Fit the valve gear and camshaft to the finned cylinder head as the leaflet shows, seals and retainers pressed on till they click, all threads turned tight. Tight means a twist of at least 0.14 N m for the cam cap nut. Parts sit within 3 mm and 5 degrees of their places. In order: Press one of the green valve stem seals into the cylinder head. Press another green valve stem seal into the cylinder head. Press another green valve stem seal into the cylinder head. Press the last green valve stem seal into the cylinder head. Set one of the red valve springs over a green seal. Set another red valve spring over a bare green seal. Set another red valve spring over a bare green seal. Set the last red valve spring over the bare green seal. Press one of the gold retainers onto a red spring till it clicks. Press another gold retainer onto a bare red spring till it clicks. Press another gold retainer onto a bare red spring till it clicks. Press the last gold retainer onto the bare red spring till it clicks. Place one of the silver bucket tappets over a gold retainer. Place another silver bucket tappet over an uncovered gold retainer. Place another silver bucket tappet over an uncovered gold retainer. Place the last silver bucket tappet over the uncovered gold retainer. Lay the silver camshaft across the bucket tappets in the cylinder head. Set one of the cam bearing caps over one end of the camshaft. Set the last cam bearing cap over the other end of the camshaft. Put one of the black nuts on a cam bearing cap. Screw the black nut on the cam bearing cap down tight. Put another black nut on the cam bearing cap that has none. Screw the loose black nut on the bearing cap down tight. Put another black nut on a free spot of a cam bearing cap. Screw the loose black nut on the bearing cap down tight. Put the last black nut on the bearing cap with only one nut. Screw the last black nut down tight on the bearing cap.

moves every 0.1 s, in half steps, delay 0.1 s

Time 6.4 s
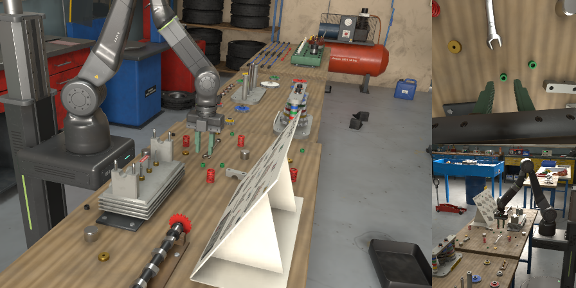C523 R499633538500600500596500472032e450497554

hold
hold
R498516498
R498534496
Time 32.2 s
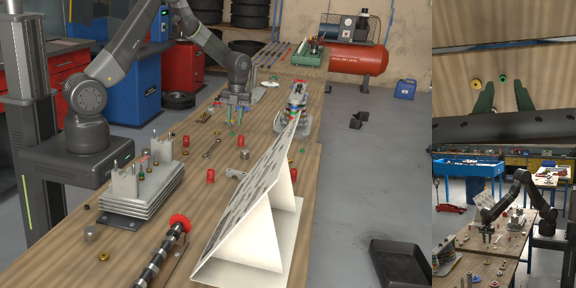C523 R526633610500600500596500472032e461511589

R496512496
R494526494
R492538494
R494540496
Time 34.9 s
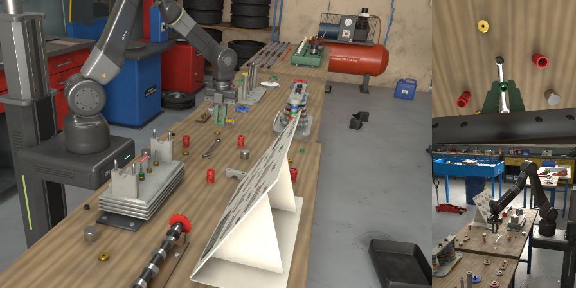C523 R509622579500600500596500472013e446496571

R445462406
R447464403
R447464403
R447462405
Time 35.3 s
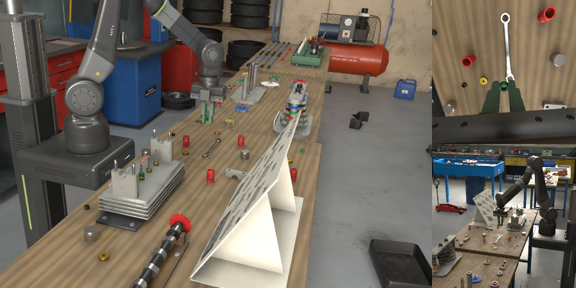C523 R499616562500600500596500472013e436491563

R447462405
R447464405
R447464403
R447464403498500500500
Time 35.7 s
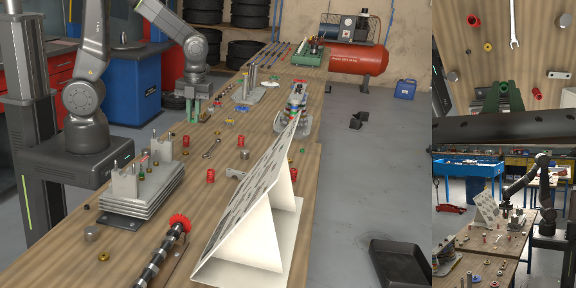C523 R486607539500600501596500472013e419486553

R447466403
R447468403
R447476403
R447488401
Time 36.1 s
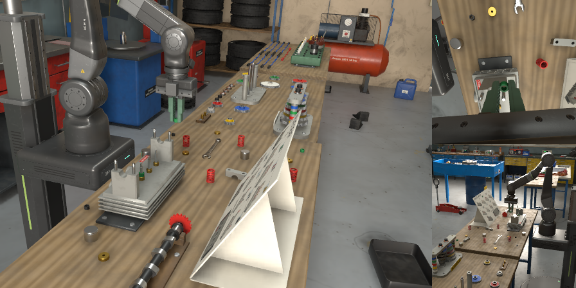C523 R476601522501600500596500472013e410485552

R449512403
R451534407
R458550419
R466556435
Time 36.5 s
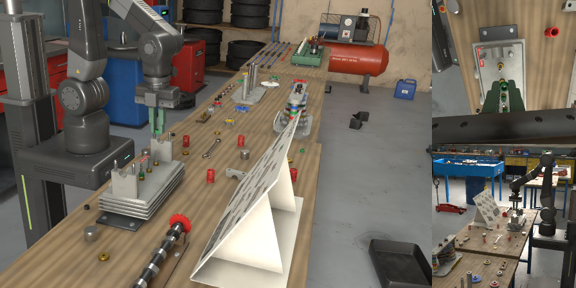C523 R464606500500600500596500472013e413486547

R481552461
R492544484
R498526498
hold
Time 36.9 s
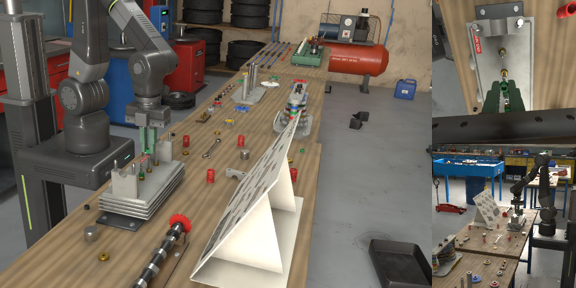C523 R461615495500600500596500472013e419487541

hold
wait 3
R502502502
hold
R502500502
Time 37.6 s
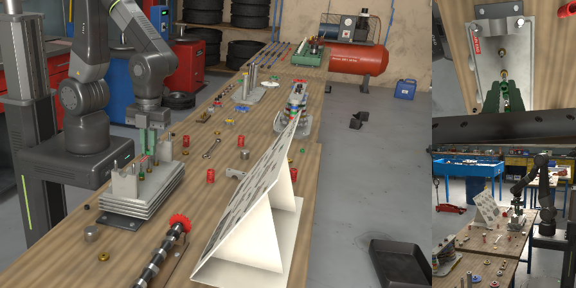C523 R462616495500600500596500472013e421488541

hold
hold
R498510500
R498520500
R498524500
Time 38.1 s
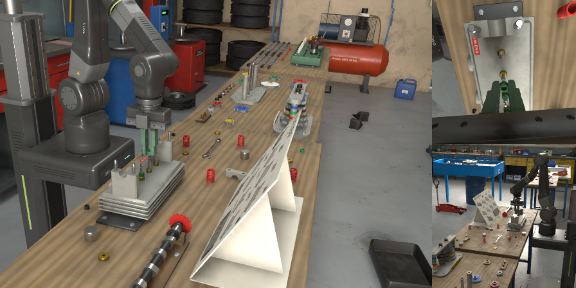C523 R462616495500600500596500472013e421488540

R498522502
hold
R500504502
hold
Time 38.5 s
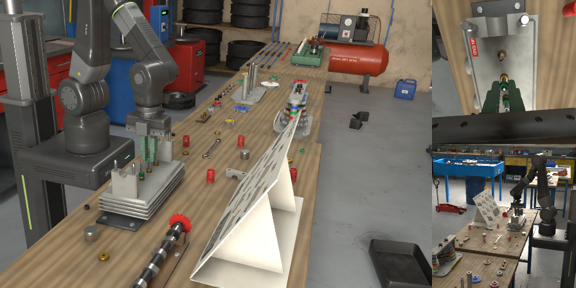C523 R461621495500600500596500472013e425489538

hold
R500510500
R500522500
R500528500
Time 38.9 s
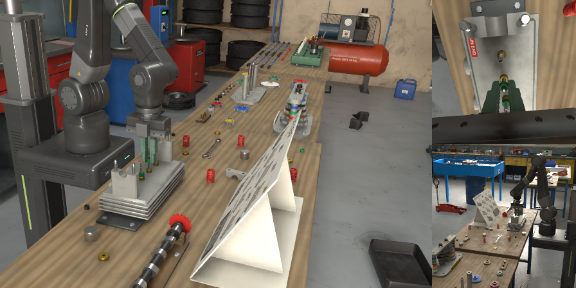C523 R462622495500600500596500472013e426489538

R498526502
R500522502
R500520502
R500516502
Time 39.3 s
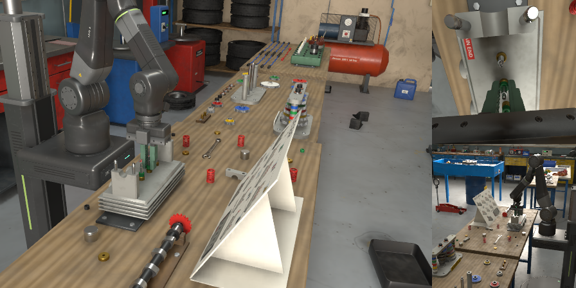C523 R462627495500600499596500472013e430491535

R500514502
R500506502
R500500502
R500498502
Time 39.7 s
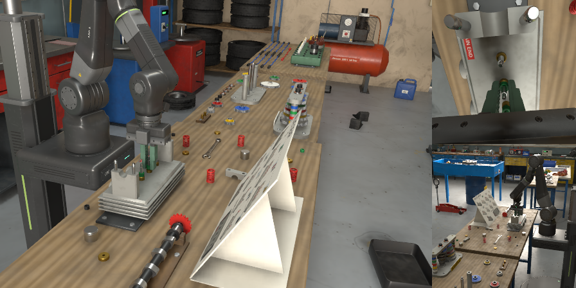C523 R462627495500600499596500472013e430491535

hold
hold
R500498502500500500512
hold
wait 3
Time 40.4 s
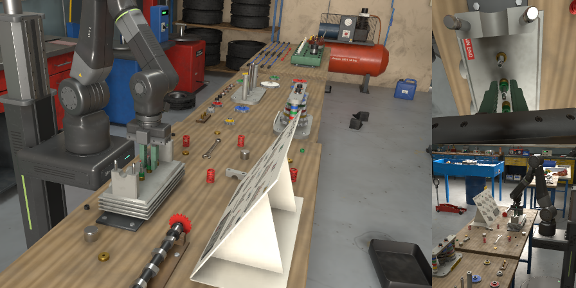C523 R462627495500600500596500472025e430491535

hold
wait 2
R498478500
R500454500
R502426504
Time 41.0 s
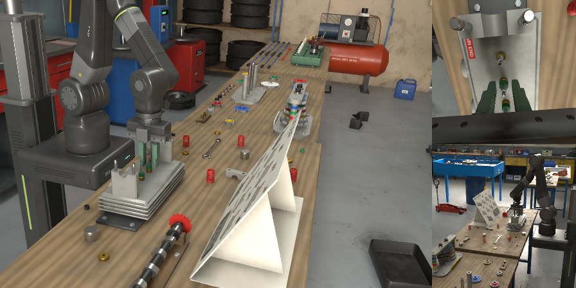C523 R462622495500600500596500472025e426489538

R510408508500500500507
R533406521
R557418536
R578444552
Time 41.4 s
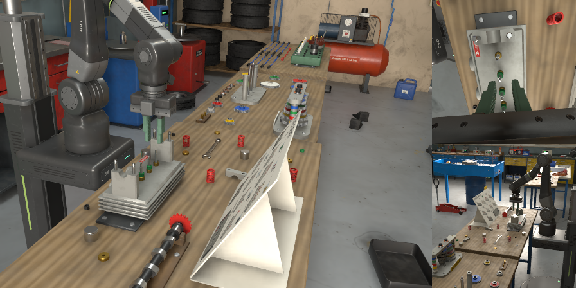C523 R468603499500600499596500472025e414486546

R590466557
R596486561
R596500561
R596512563
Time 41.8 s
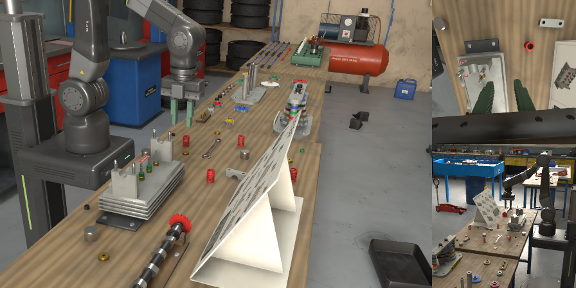C523 R485599510499600499596500472032e418487548

R596518561
R596522561
R596526561
R594528561
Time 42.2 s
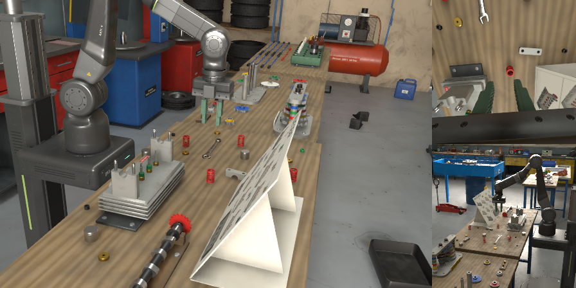C523 R508603525499600499596500472032e437491549

R594530559
R594530559
R594530559
R594528559
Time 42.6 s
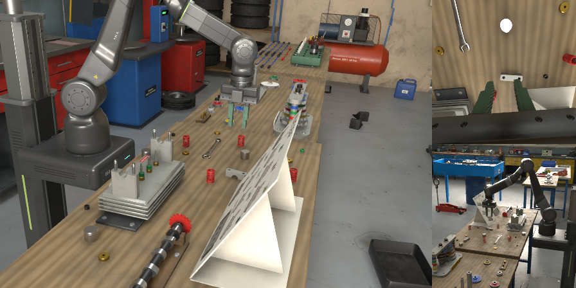C523 R526608536499600499596501472032e450496552

R594528559
R592526559
R592526559
R592526559
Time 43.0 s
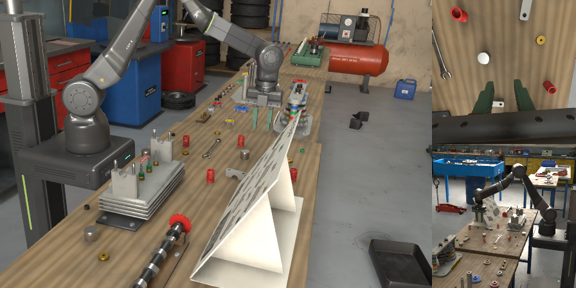C523 R546614549499600499596501472032e466506558

R592528559
R592526559
R592526559
R592526559
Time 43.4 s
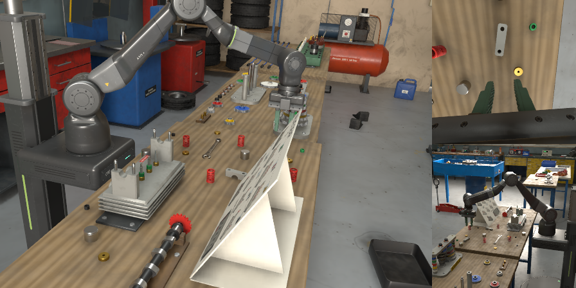C523 R569621563499600499596501472032e484525566

R590528557
R582530552
R569532544
R543536525
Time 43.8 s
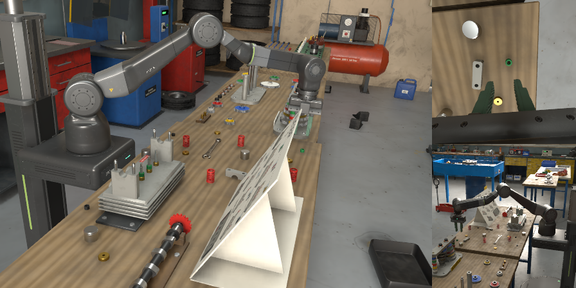C523 R587628574499600499596501472032e497547573

R514536510
R500522500
hold
hold
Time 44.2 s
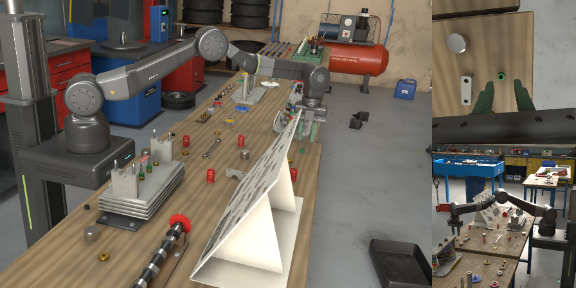C523 R589633576500600499596500472032e499551574

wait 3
R496496498
hold
R496496498
hold
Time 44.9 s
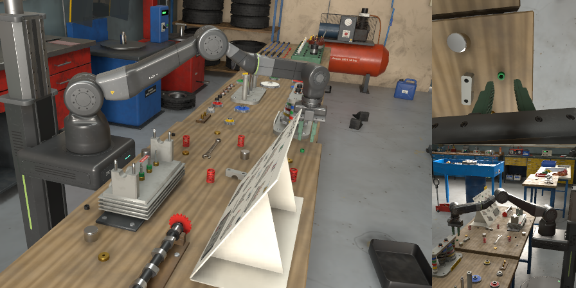C523 R589633576500600500596500472032e499551573

hold
R496512500
R492526500
R492538502
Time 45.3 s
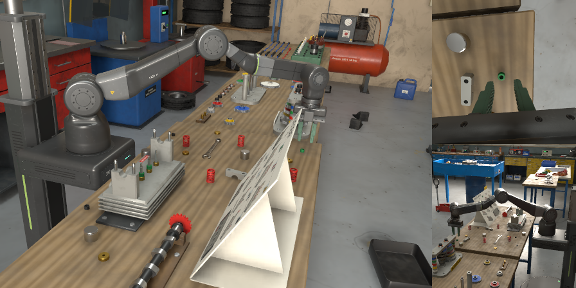C523 R588636576500600500596500472032e499551574

R492538502
R494534500502500500500
R496528498
R498516498
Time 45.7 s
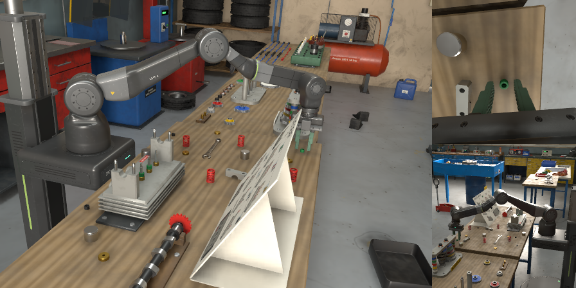C523 R588643576500600500596500472032e500553574

hold
hold
R498496500500500498468
hold
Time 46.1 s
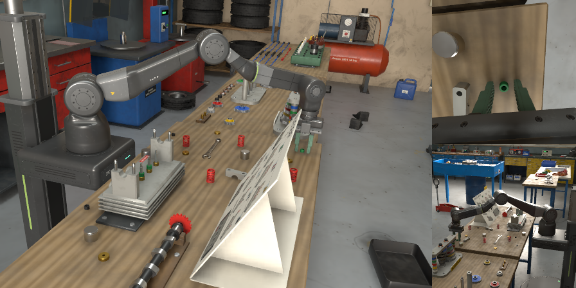C523 R588644576500600500596500472032e500554574

R498496498500500500500
hold
hold
hold
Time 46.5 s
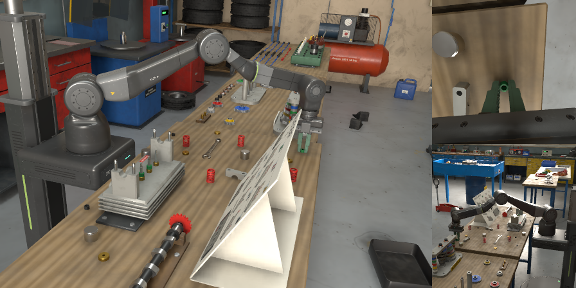C523 R588644576500600500596500472013e500554574

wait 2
R498478500
R494456498
R472436485
R443434468
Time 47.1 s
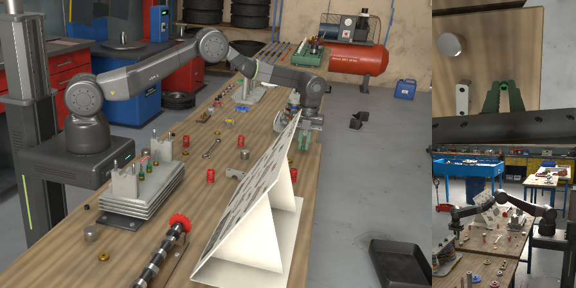C523 R587640576500600500596500472013e499552574

R421442452
R406458447
R400466443
R400466443
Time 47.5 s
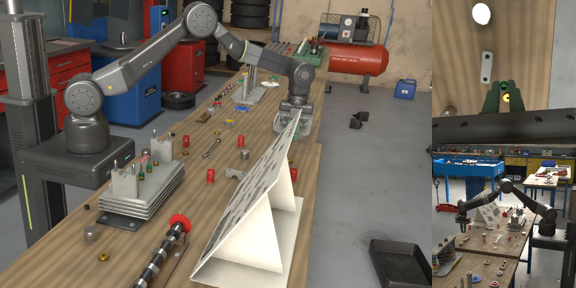C523 R570628566501600500596500472013e484525567

R400464443
R402464443
R402466443
R400466443
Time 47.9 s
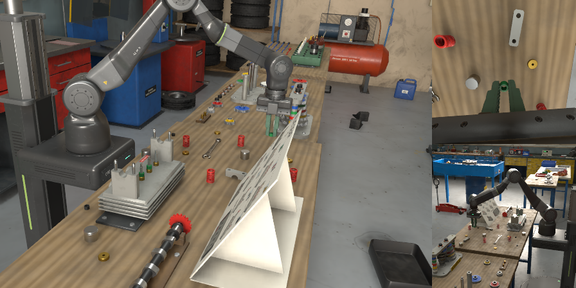C523 R552621556501600500596500472013e473513562

R400466443
R400466443
R402466445
R402466445
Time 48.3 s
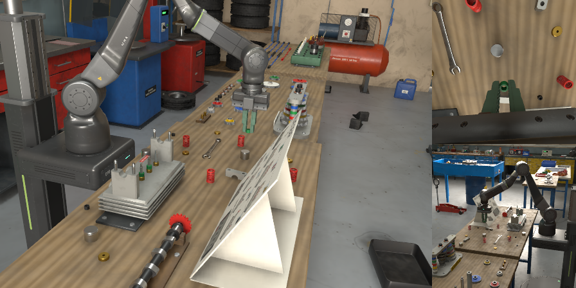C523 R531615544501600501596500472013e457501556

R402466443
R402466443
R402466445
R400466445
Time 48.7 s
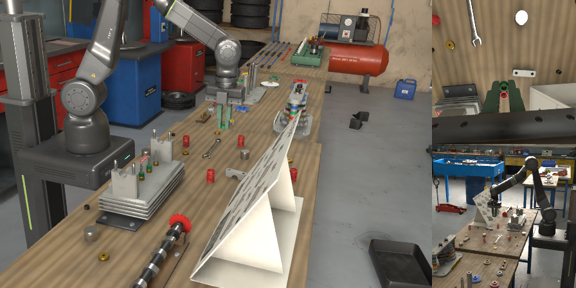C523 R508607530501600501596500472013e435490550

R400466443
R402466443
R402468443
R402476445
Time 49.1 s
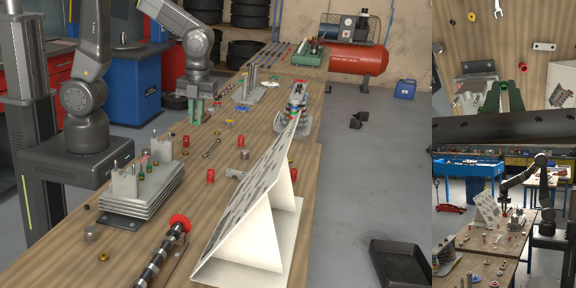C523 R487600519501600501596500472013e416486549

R406504447
R419534452
R441558464
R461568475
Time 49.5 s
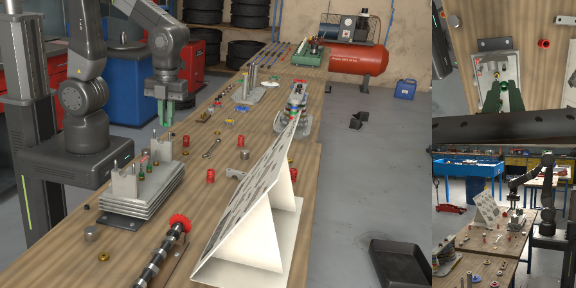C523 R468603508501600501596500472013e411486549

R482564489
R494548496
R500526500
hold
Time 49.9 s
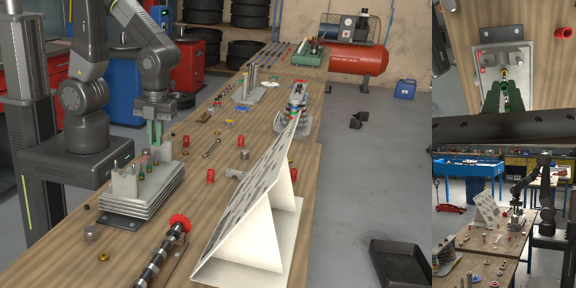C523 R464614506500600500596500472013e417487546

hold
hold
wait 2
R502502502
hold
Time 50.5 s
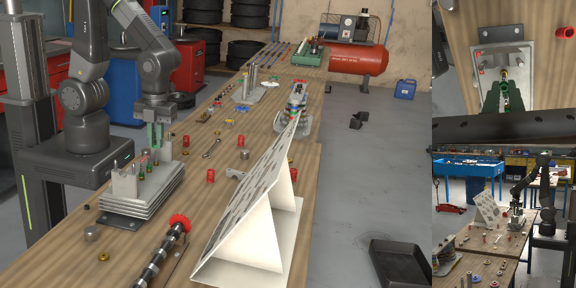C523 R465615506500600500596500472013e418487545

hold
hold
R500510502
R498520502
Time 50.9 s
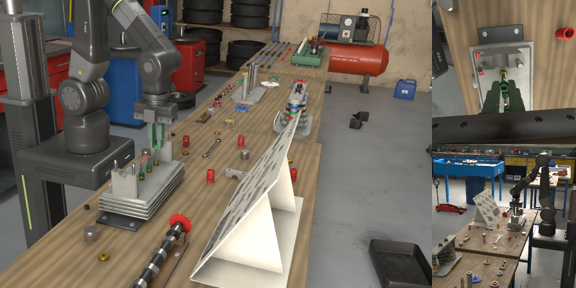C523 R465615506500600500596500472013e419487545

R498524500
R498522500
hold
R500504502
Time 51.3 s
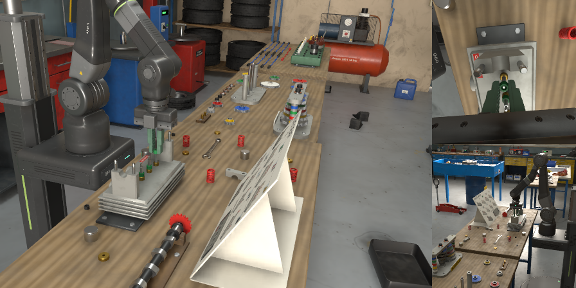C523 R465621506500600500596500472013e423488543

hold
hold
R500510500
R500522500
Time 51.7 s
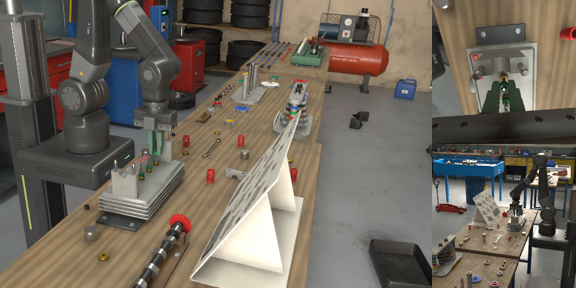C523 R465621506500600500596500472013e423488543

R498528500
R498526500
R500524500
R500520500
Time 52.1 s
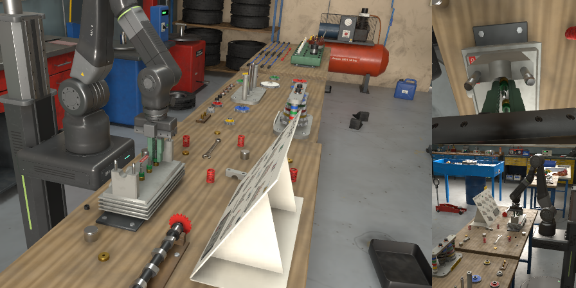C523 R465626506500600500596500472013e429489540

R500518502
R500516502
R500508502
R500500500
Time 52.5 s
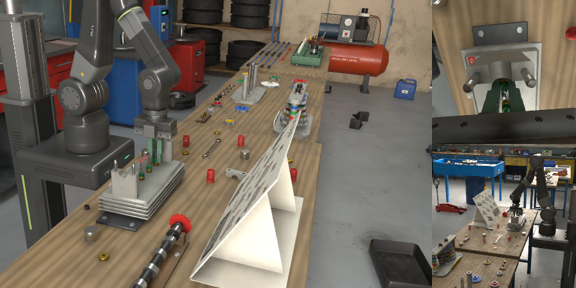C523 R465627506500600500596500472013e429490540

R500498500
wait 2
R500506502
R500514502
R500520502
